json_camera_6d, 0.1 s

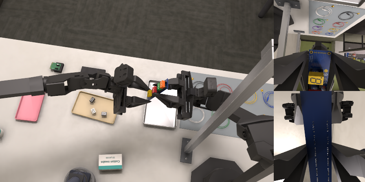R 60 -5 755, -91 -20 -36, -5 92 -38, 26. L 34 14 801, 90 21 39, 4 -91 40, 34. Camera 938, 0 -40 -92
{"right": {"position": [0.060, -0.005, 0.755], "rotation": [-0.412, 0.329, 0.850, -0.047, 0.924, -0.381], "gripper": 0.026}, "left": {"position": [0.034, 0.014, 0.801], "rotation": [-0.438, 0.345, 0.830, 0.043, -0.915, 0.402], "gripper": 0.034}}

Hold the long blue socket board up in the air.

{"right": {"position": [0.060, -0.005, 0.755], "rotation": [-0.412, 0.329, 0.850, -0.047, 0.924, -0.381], "gripper": 0.016}, "left": {"position": [0.035, 0.015, 0.801], "rotation": [-0.438, 0.342, 0.831, 0.045, -0.915, 0.401], "gripper": 0.044}}
